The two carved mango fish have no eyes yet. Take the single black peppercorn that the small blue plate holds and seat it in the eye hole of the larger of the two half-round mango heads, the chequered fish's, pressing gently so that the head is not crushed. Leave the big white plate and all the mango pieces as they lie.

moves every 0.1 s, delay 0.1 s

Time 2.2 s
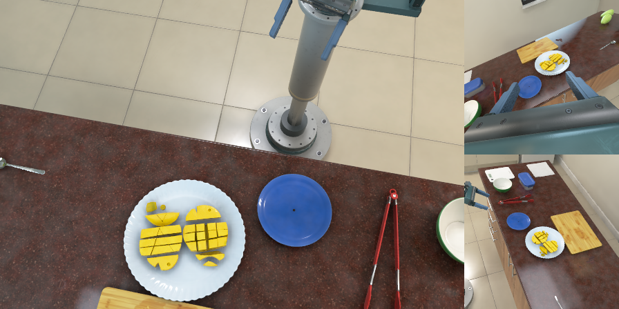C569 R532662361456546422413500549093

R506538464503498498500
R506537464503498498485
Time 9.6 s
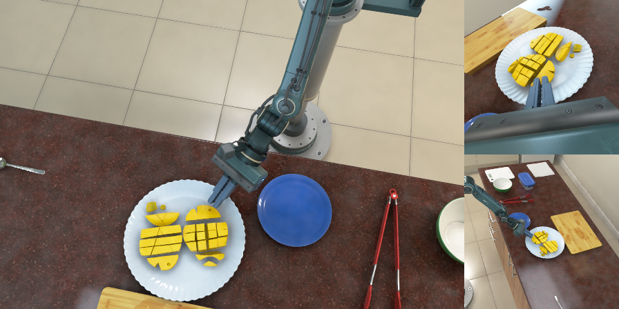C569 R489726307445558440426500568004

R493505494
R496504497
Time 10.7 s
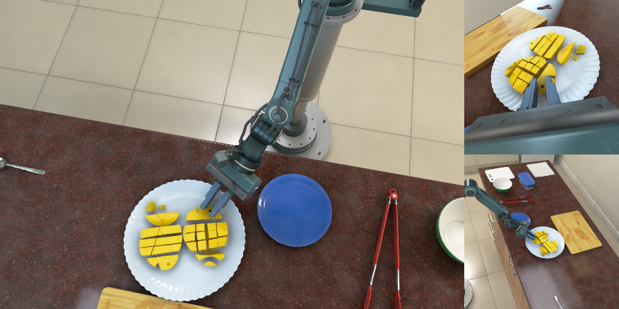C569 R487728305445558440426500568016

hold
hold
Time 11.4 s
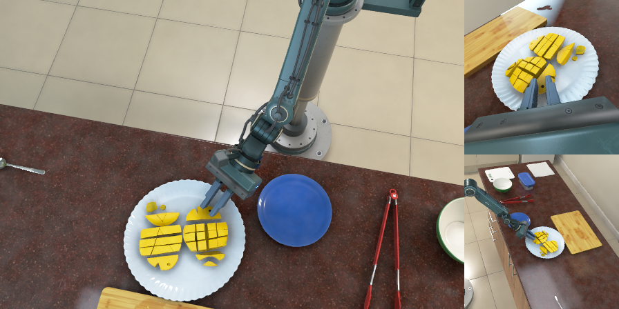C569 R488728305445558440426500568016

hold
R500500500
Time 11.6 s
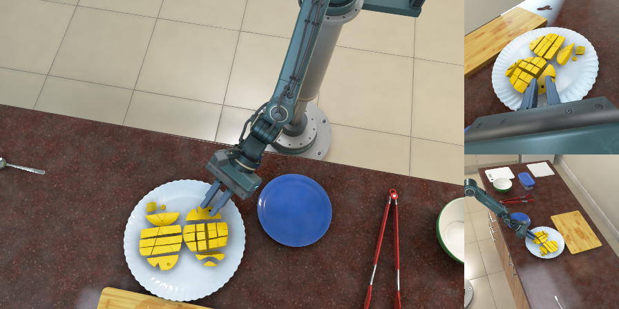C569 R487728305445558440426500568016

hold
hold
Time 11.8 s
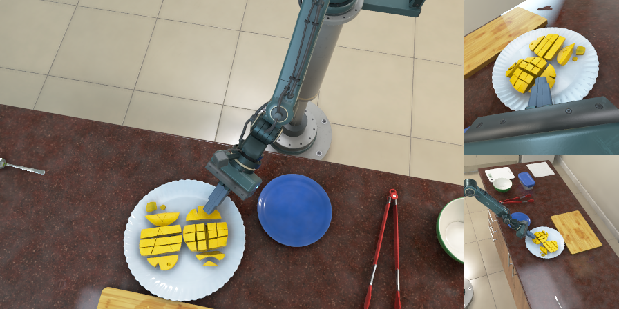C569 R488728305445558440426500568000

R500501500
R500502500
R500503500
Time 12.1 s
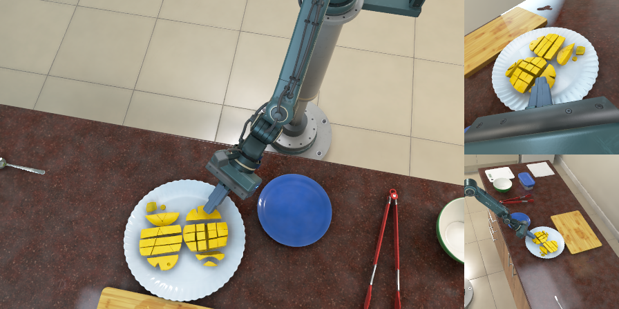C569 R488728305445558440426500568000

R500503500
hold
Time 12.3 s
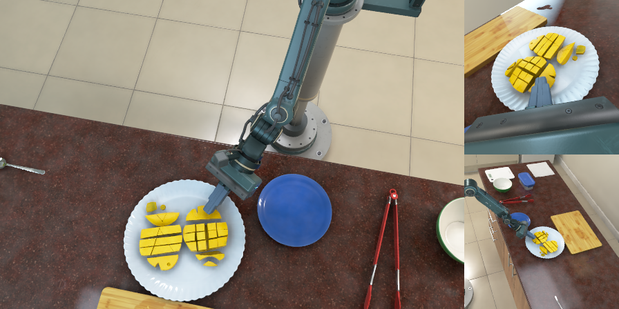C569 R487728305445558440426500568000

hold
hold
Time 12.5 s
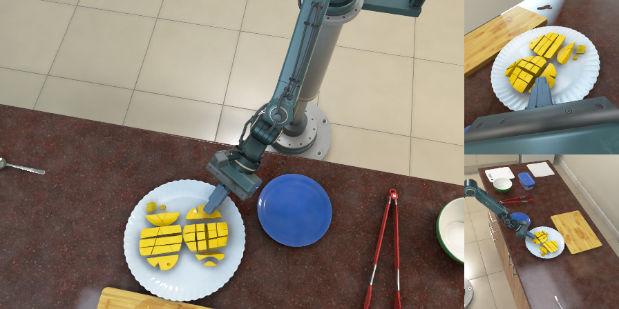C569 R488729305445558440426500567000

hold
R500496501
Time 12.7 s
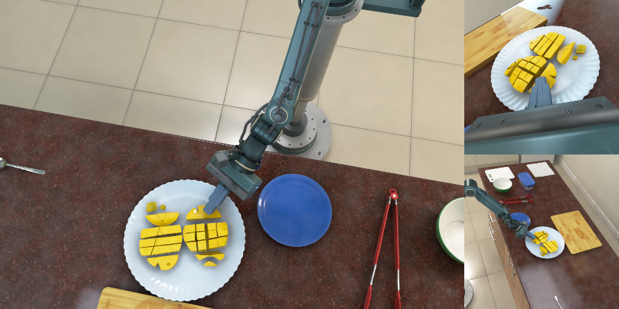C569 R488729305445558440426500567000

R501490501500500500519
R503480503
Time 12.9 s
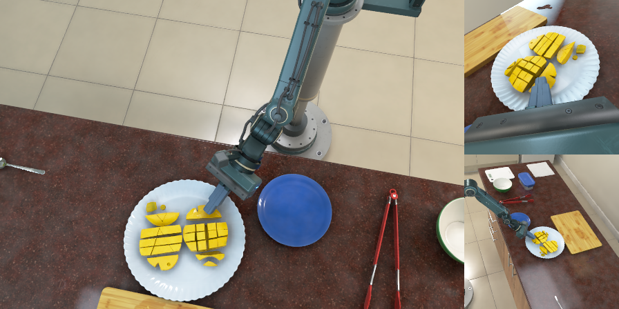C569 R488728305445558440426500568000

R507474508500500500540
R513471514500500500540
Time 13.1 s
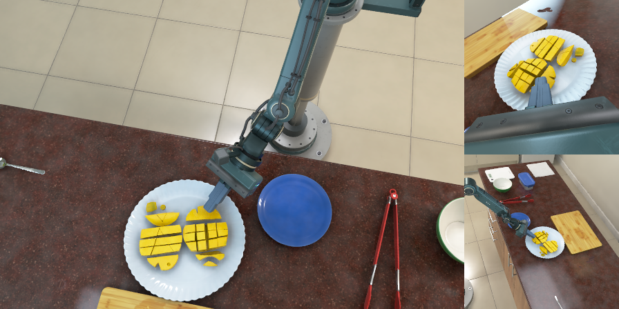C569 R488724306445558439426500567008

R517472518500500500540
R517476518500500500527
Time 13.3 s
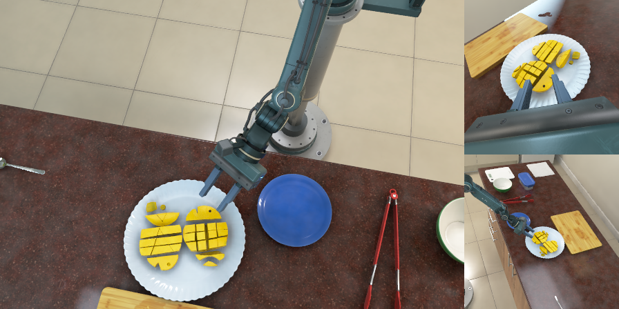C569 R492716310445557439426500567058

R514482515500500500512
R510488511
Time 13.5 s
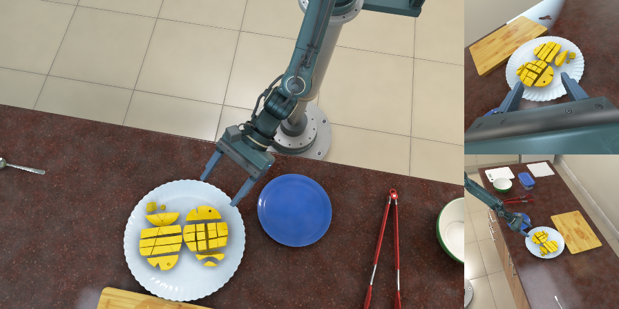C569 R495712313445557439426500567080

R507492507
R503496503
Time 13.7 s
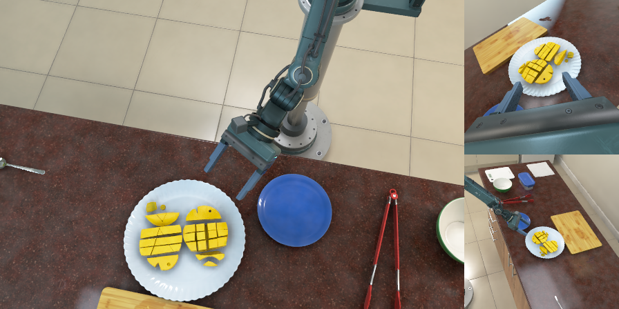C569 R497709316445557439426500567080

R501498501
hold
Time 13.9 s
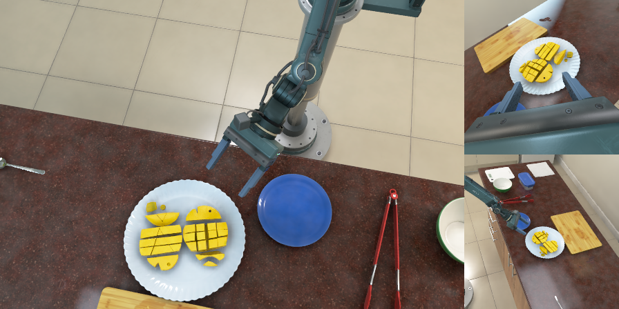C569 R498709316445557439426500567080

hold
hold
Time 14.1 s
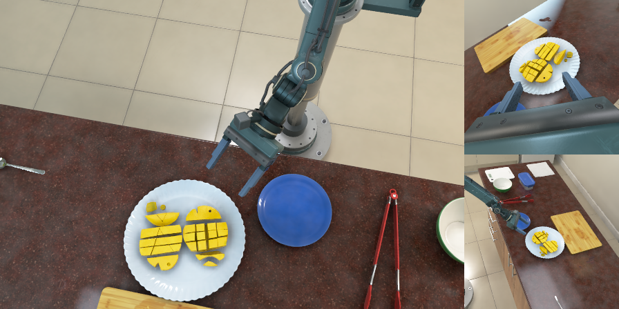C569 R498709316445557439426500567080

hold
hold
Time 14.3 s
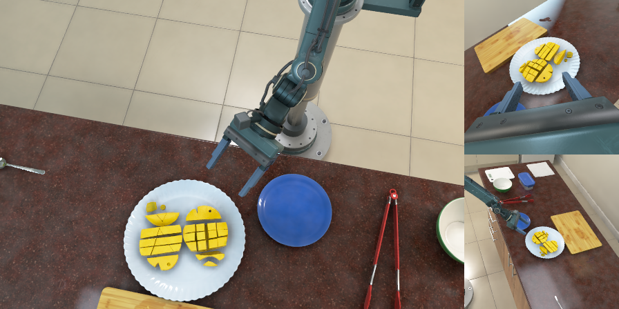C569 R498709316445557439426500567080

hold
hold
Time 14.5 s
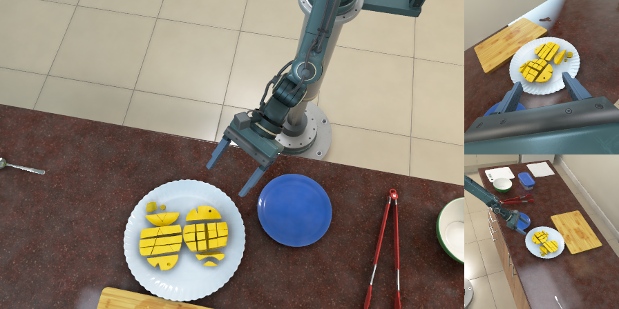C569 R498709316445557439426500567080

hold
hold
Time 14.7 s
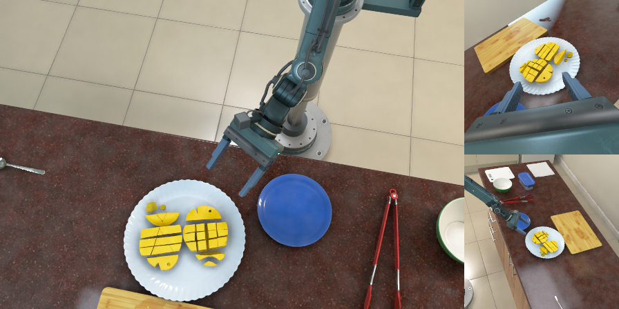C569 R498709316445557439426500567080

done
